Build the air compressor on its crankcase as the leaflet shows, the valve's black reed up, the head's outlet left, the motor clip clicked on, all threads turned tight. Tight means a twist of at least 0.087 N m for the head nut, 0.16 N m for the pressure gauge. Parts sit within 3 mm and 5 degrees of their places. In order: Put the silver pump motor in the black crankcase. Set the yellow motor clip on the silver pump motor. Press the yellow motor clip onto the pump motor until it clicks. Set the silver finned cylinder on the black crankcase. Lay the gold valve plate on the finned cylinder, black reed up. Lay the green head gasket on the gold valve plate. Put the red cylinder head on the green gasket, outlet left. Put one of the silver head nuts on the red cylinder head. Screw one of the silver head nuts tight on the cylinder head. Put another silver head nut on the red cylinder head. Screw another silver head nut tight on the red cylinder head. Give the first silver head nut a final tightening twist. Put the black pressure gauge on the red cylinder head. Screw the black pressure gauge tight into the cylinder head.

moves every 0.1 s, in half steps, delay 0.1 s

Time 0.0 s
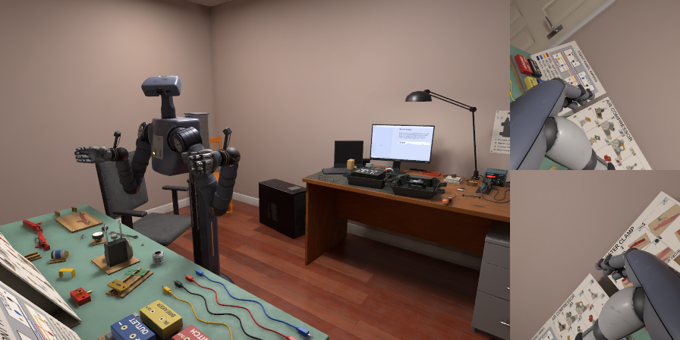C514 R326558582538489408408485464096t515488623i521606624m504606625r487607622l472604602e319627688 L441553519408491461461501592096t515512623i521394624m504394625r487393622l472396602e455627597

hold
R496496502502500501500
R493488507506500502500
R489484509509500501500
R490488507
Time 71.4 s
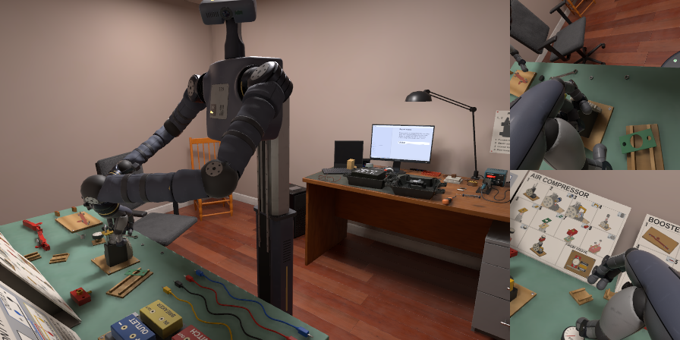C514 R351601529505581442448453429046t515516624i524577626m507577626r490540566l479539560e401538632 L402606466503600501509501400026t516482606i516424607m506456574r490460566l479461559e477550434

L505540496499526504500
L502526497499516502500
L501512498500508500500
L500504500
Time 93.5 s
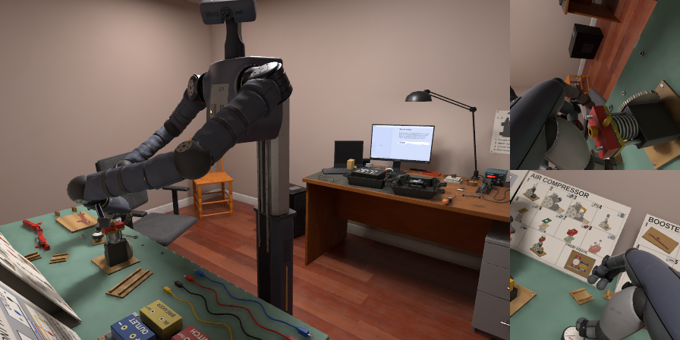C514 R351601529505581442448452429046t515516624i524577626m507577626r490540566l479539560e401538632 L385600484455579541432500426050t514498624i515409626m506456568r490459560l479461554e461539436

L500494500m500501504l501500502
L500484500r500501505
L501470498r500500502l500500502
L505458496l500500502e506480477
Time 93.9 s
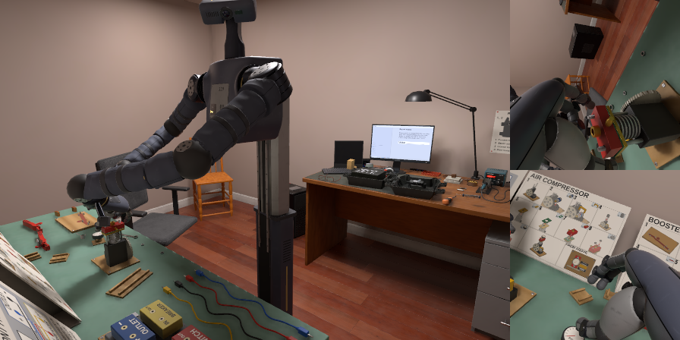C514 R351601529505581442448452429046t515516624i524577626m507577626r490540566l479539560e401538632 L385598484455579541432500426049t514497624i515409626m506457574r490460565l479461557e461538435

L514454488
L522456479l500500502
L525464476
L521478481
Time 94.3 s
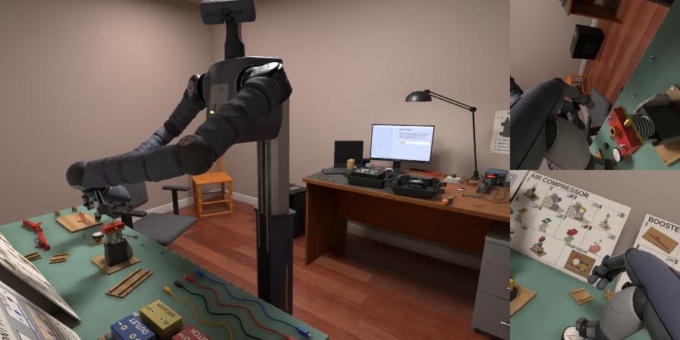C514 R351601529505581442448452429046t515516624i524577626m507577626r490540566l479539560e401538632 L387589481455579541433500426049t514497624i515409626m506457574r490460566l478461559e465535429

L514488488
hold
hold
hold
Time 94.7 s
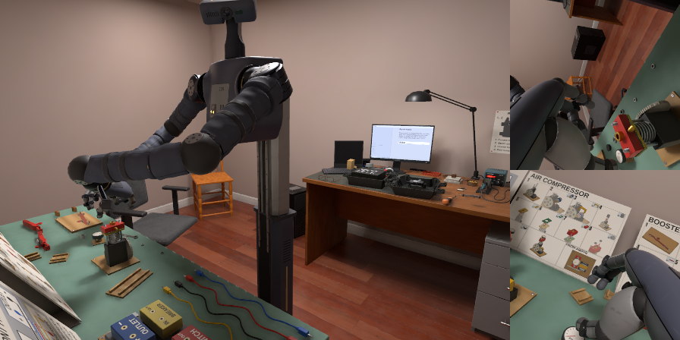C514 R351601529505581442448452429046t515516624i524577626m507577626r490540566l479539560e401538632 L391586478455579541433500426049t514497624i515409626m506457574r490460566l478461560e468533426

hold
Lt501501500i500499500
Lt501504500i500496500
Lt501509500i500491499
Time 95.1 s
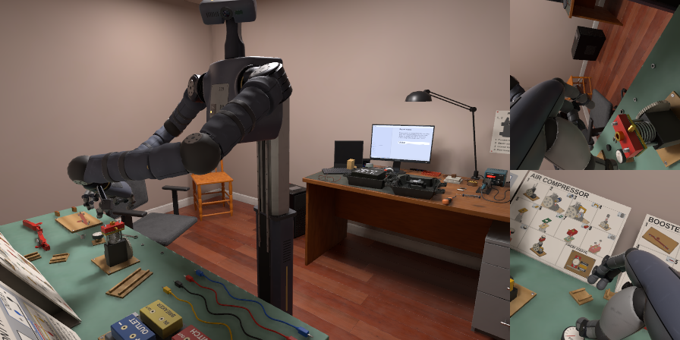C514 R351601529505581442448452429046t515516624i524577626m507577626r490540566l479539560e401538632 L391586478455579541432501426050t515498624i515408626m506457574r490460566l478461560e468534426

Lt500512499i500488498
Lt500510498i500490498
Lt500506499
hold
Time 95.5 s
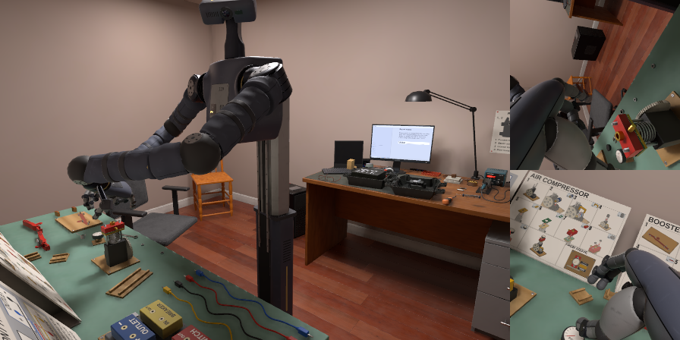C514 R351601529505581442448452429046t515516624i524577626m507577626r490540566l479539560e401538632 L390586478455579541432500426069t515511623i515395624m506457574r490460566l478461560e468534426

hold
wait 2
L502500501498498499500t500497501i500502501
L503494502497494498500t500486502i500516502
L505488503496486495500t500484500i500518498
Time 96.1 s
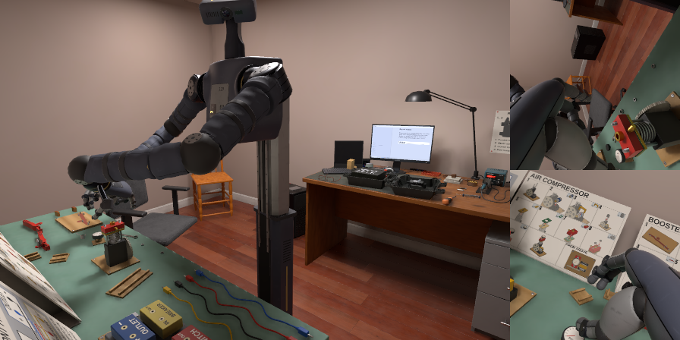C514 R351601529505581442448452429046t515516624i524577626m507577626r490540566l479539560e401538632 L391586479455580541433500426071t515512623i515394624m506457574r490460566l478461560e468533426

L507480507496474492500i500513496
L511474513493464490500t499492494i500511485e525482471
L517470517490452483500t500490487i501511485e529472466
L522470521491442479500t500490484i501510489e528470468
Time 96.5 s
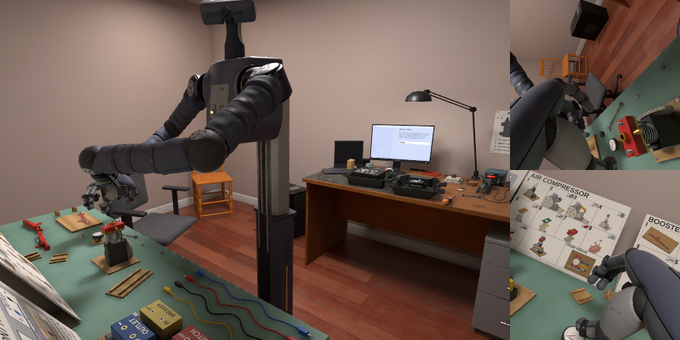C514 R351601529505581442448452429046t515516624i524577626m507577626r490540566l479539560e401538632 L392582480454585526451500413040t515493621i515419615m506457574r490460566l478461560e472531422

L525476523493436475500t501490488i501510496e524470473
L529486525496434475500t501489494i501511499
L529498525500432473500t502490498i501505500
L530510526502432472500t501490499i500505500
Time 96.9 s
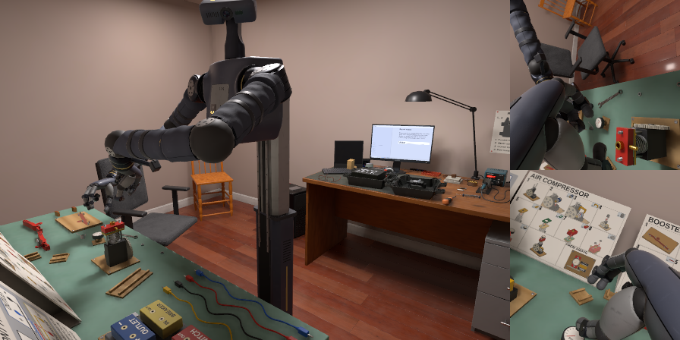C514 R351601529505581442448452429046t515516624i524577626m507577626r490540566l479539560e401538632 L398578484464593501497500400019t516479606i517432607m506457574r490460566l478461560e476525416

L530524526506432475500t499503500i500501500l501500499
L530536524509432474500t500502500i501504499m500500498r500500498l501500498
L531554522513432475500t501500500i500502500m500499501r499500500l501500500
L528568522513434478500t501497500r500500501l500500501
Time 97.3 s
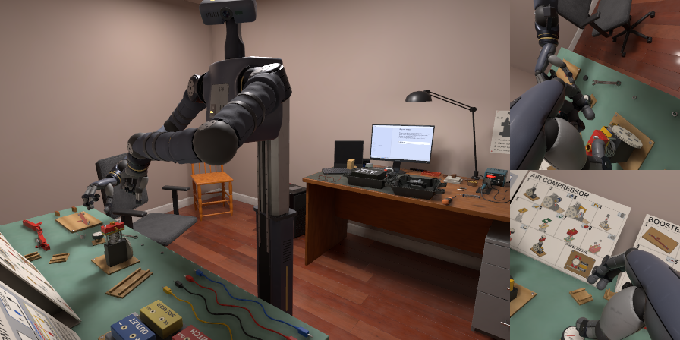C514 R351601529505581442448452429046t515516624i524577626m507577626r490540566l479539560e401538632 L405584489485599493545500411015t517477606i518435607m506457573r490460565l479461559e478526416

L526584519517436480500t500496500r500500501l500500501
L521592515517438483500t499499500i500501500
L517592510515448486500t500497499i501504499m500500498r500500499l500500499
L513584506514458490500t500499500i500501500m500501500r500499500l500500499
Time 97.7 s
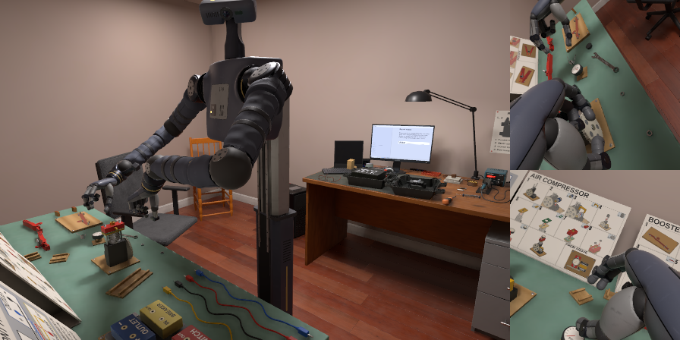C514 R351601529505581442448453429046t515516624i524577626m507577626r490540566l479539560e401538632 L411603493501600502581500441012t517473606i518436608m506456574r490460566l479461560e485541421

L509574504512466494500t501496499i501503499m500500499r500500499
L508562503508472496500t500499501i499498501m500500501r500500501l500500501
L504544501504480498500
L503528500504488498500
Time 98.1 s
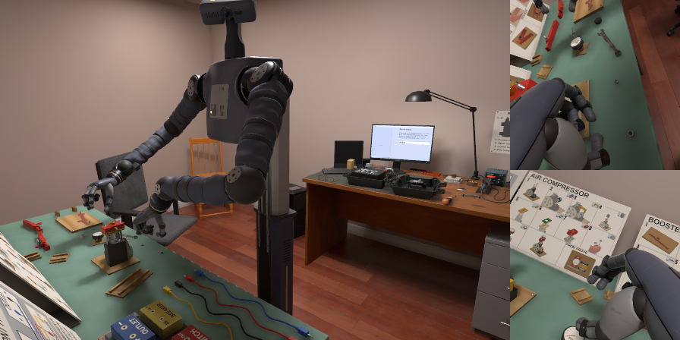C514 R351601529505581442448452429046t515516624i524577626m507577626r490540566l479539560e401538632 L413617495505599510592500462008t517470606i518437608m506456574r490460566l478461560e493553428

L502514501503494500500i500499500
hold
hold
hold
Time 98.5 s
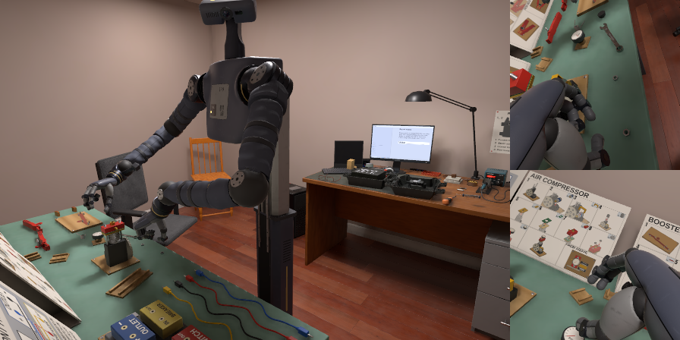C514 R351601529505581442448452429046t515516624i524577626m507577626r490540566l479539560e401538632 L413620495505599512594500465009t517470607i518436608m506456574r490460566l478461560e495555430

L502508504500502500500
L504518508500506500500
L506530516500510500500
L506536519499512502500e486504510
L506536519499510502500
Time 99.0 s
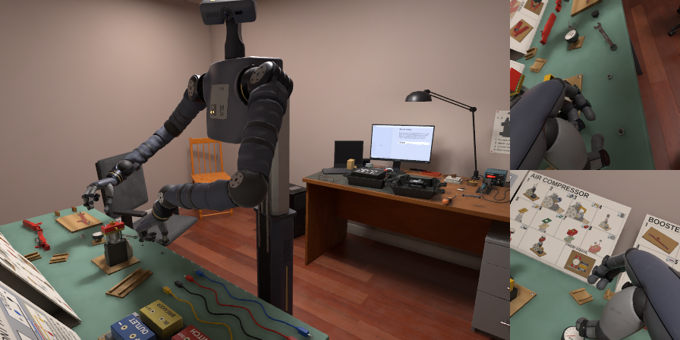C514 R351601529505581442448452429046t515516624i524577626m507577626r490540566l479539560e401538632 L414624497505599512592500461009t517470607i518436608m506456574r490460566l478461560e494556432

L505534513500506500500
L506532509500504500500
L502528504
L502524501
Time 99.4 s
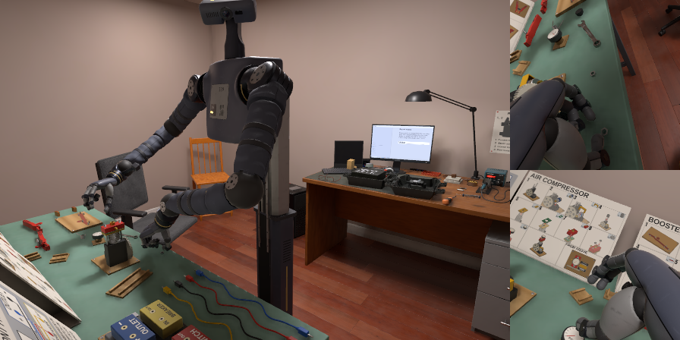C514 R351601529505581442448452429046t515516624i524577626m507577626r490540566l479539560e401538632 L415631500505599511590500456009t517470607i518436608m506456574r490460566l478461560e492558434

L502520501
L500512503
hold
hold
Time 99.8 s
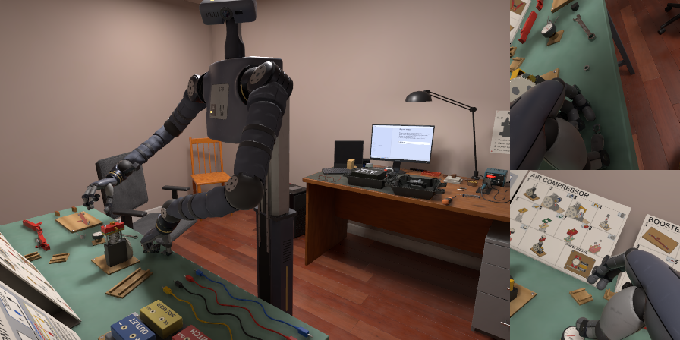C514 R351601529505581442448452429046t515516624i524577626m507577626r490540566l479539560e401538632 L415636500505599511590500456009t517470607i518436608m506456574r490460566l478461560e492559436

hold
Lt500495500i500505500
hold
Li501505500
Li501505500
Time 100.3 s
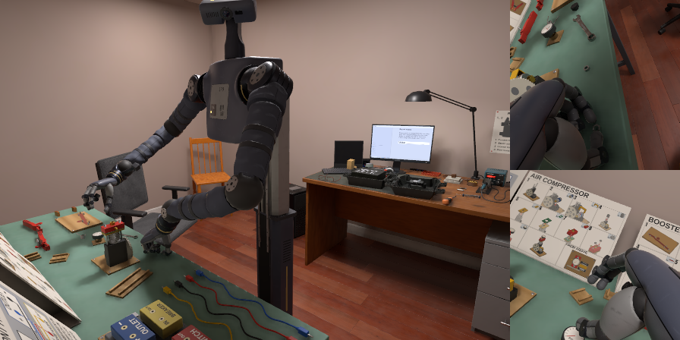C514 R351601529505581442448452429046t515516624i524577626m507577626r490540566l479539560e401538632 L415636500505599511590500456003t517466607i518440608m506456574r490460566l478461560e492559436

Lt500499500i501505500
Lt500498500i500505500
Lt500501499i500501499
Lt501499498i501503498m500500498r500500498l501500498
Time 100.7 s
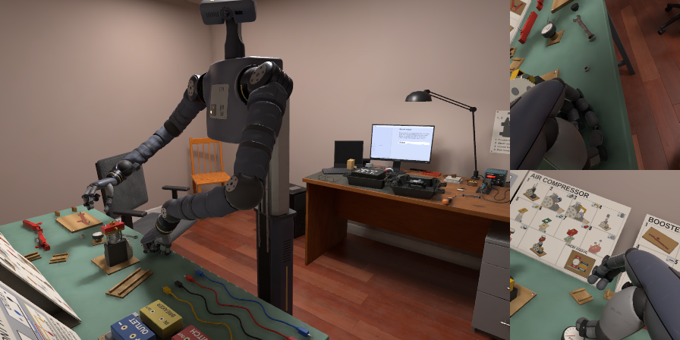C514 R351601529505581442448452429046t515516624i524577626m507577626r490540566l479539560e401538632 L415635500505599511590500456000t517465607i519444609m506456574r490460566l478461560e492559436

Lt501498497i501503497m500500497r500500497l501500497
Lt500496498i500504498m500500497r500500497
Lt500496499m500500497r500500497l500500497
Li501505498m500500497r500500497
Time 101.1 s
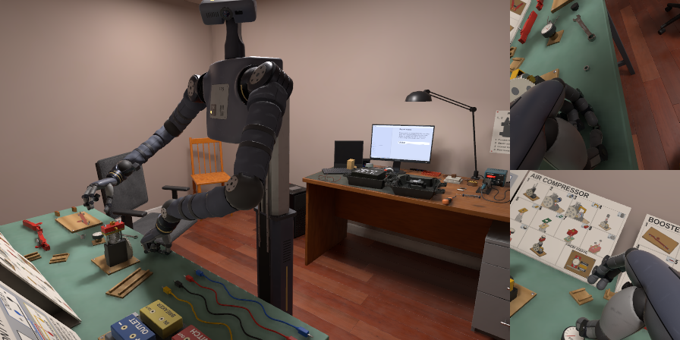C514 R351601529505581442448452429046t515516624i524577626m507577626r490540566l479539560e401538632 L415636500505599511590500456000t518465606i519445608m506456571r490460563l479461557e492559436

Lt500495498i501506497m500500497r500500497l501499498
L501496498m500500497r500500497l501499498
L501484498
L500472500m500500497r500499497l500500498
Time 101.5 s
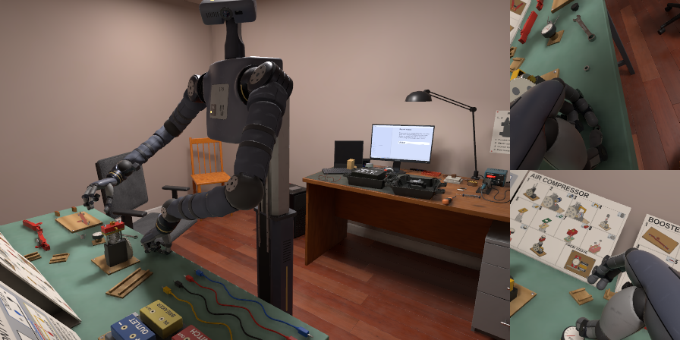C514 R351601529505581442448452429046t515516624i524577626m507577626r490540566l479539560e401538632 L416635500505599511590500456000t517465606i519445608m507456567r490460560l479460554e492559436

L499464502
L496454499500496500500m500500497l500499498
L495442497500492500500
L491428496500488500500m500499498r499499499l500499499
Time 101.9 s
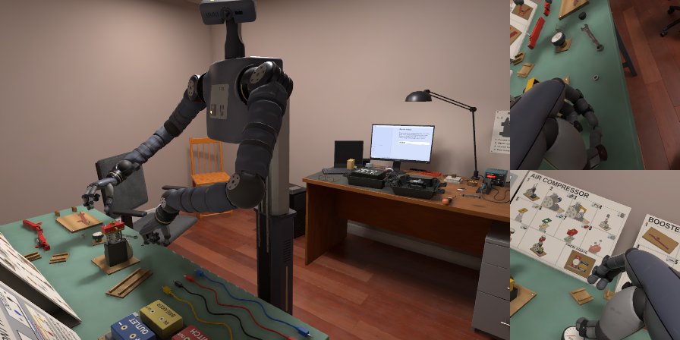C514 R351601529505581442448452429046t515516624i524577626m507577626r490540566l479539560e401538632 L415626500505599511591500458000t517465606i519445608m507456564r490459557l479459552e493557434

L485410494500484500500e494484484
L476398488500478500500e484482484
L467392484500472497500t501495498r500499499l500499499e475482490
L452396478500466497500
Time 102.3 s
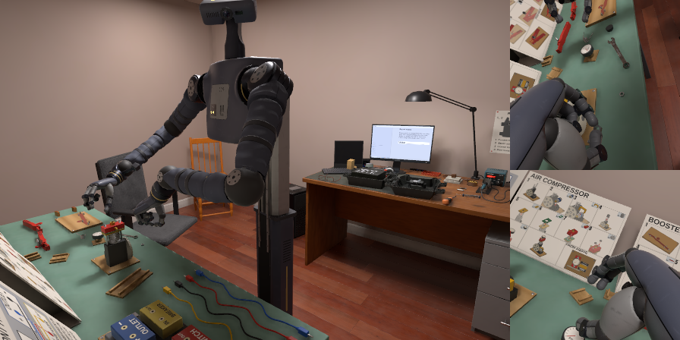C514 R351601529505581442448452429046t515516624i524577626m507577626r490540566l479539560e401538632 L411606498503599511596500471000t517465606i519445608m507455563r490458557l478459551e492555430

L436406472500458500500
L429438469500454500500
L427476468500452500500
L439510472500454500500
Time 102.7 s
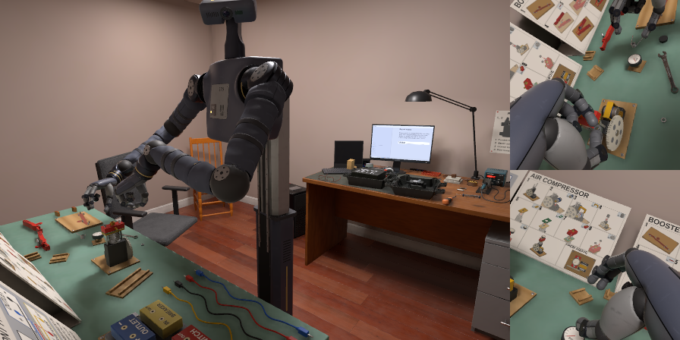C514 R351601529505581442448452429046t515516624i524577626m507577626r490540566l479539560e401538632 L397590492500599512600500503000t517465606i519445608m507455563r490458556l478458551e484553432

L458532480500462500500
L474536489497474500500
L485530494497482500500e493510517
L493518495499490502500
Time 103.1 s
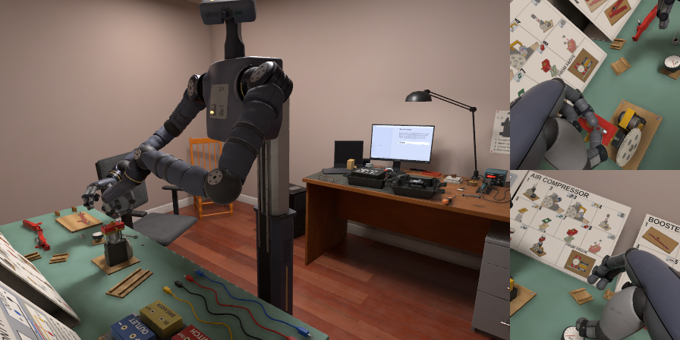C514 R351601529505581442448453429046t515516624i524577626m507577626r490540566l479539560e401538632 L389594488498599512597499526000t518465606i519445608m507455563r490458556l478458551e479557440

L497508498
hold
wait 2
L502502501
L502506501
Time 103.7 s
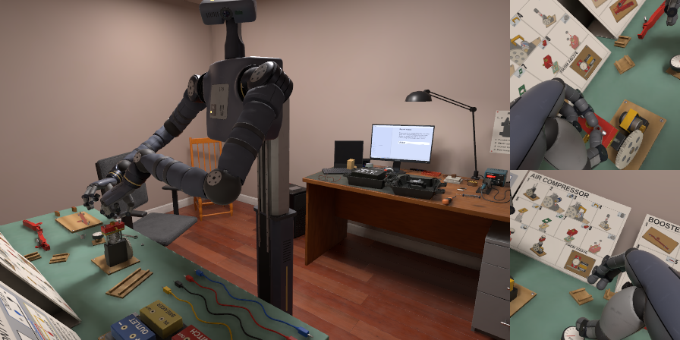C514 R351601529505581442448452429046t515516624i524577626m507577626r490540566l479539560e401538632 L388597487496599511595500530000t518465606i519445608m507455563r490458556l478458551e478557441

L500508500
L500508500
L500508500
L500508500
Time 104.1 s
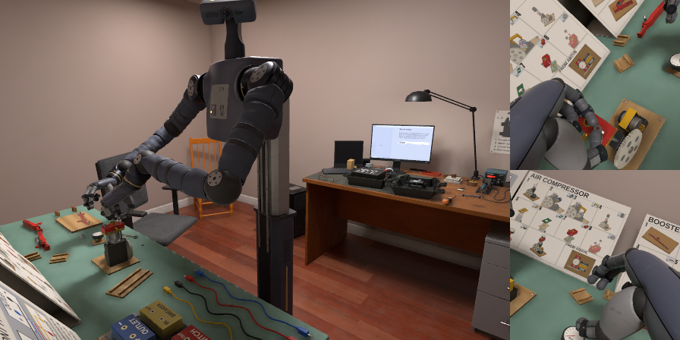C514 R351601529505581442448452429046t515516624i524577626m507577626r490540566l479539560e401538632 L388598488496599511595500530000t518465606i519445608m507455563r490458556l478458551e479558441

L500506500
hold
L502504501
hold
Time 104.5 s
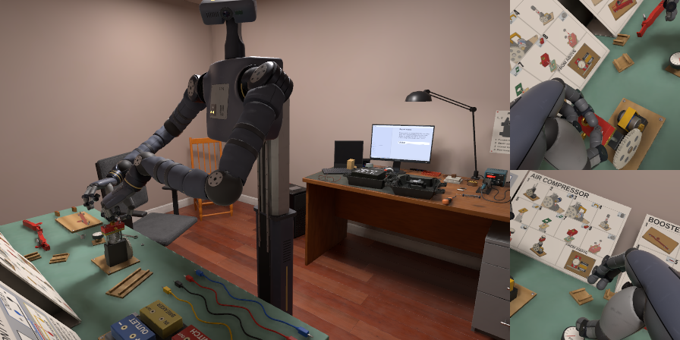C514 R351601529505581442448452429046t515516624i524577626m507577626r490540566l479539560e401538632 L388599488496599511595500530000t517465606i519445608m507455563r490458556l478458551e479558441

hold
hold
L499502502494546498500t500493497i501507496r500499500
L497502505490592497500
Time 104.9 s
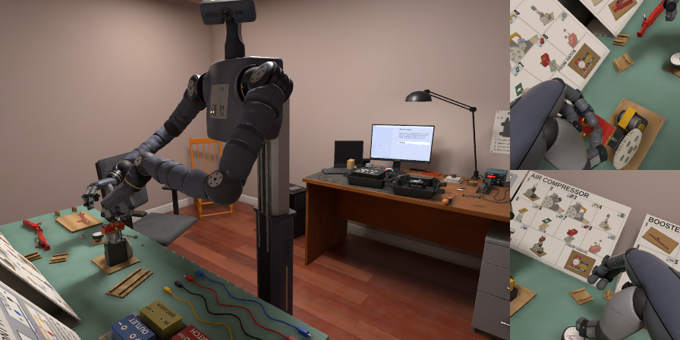C514 R351601529505581442448452429046t515516624i524577626m507577626r490540566l479539560e401538632 L388599487496599511595500530000t517465606i519445608m507455563r490458556l478458551e479558441

L497502505488604499500t501493497
L499502504490600503500
L499502504492594504500
L501502506495586504500e458440480
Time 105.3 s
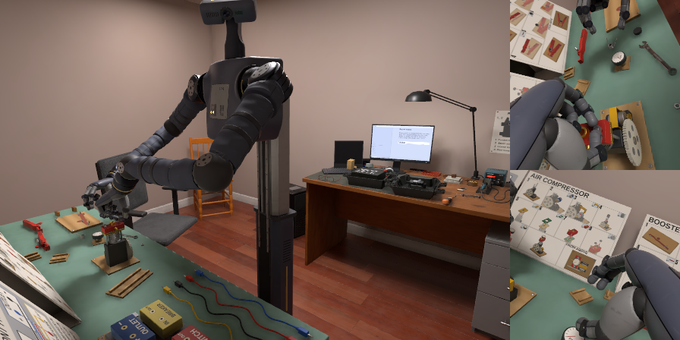C514 R351601529505581442448453429046t515516624i524577626m507577626r490540566l479539560e401538632 L387600488501600502589500453000t517465606i519445608m507455563r490457556l478458551e474545431

L502502504496582502500
L500502503499582502500
L502502504500582500500
L502502504500586500500
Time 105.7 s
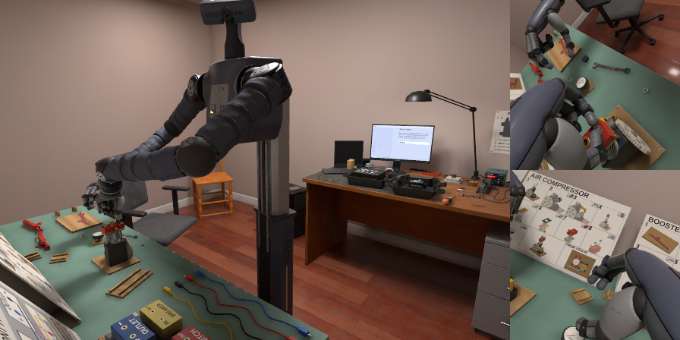C514 R351601529505581442448452429046t515516624i524577626m507577626r490540566l479539560e401538632 L387600488500600499552499415000t517465606i519445608m507455563r490457556l478458551e465536429

L503502502500598500500
L503502502501596498500t500496498i501505497
L503502502501562498500t500499500i500501500
L503502500500526500500t500501500i500499500
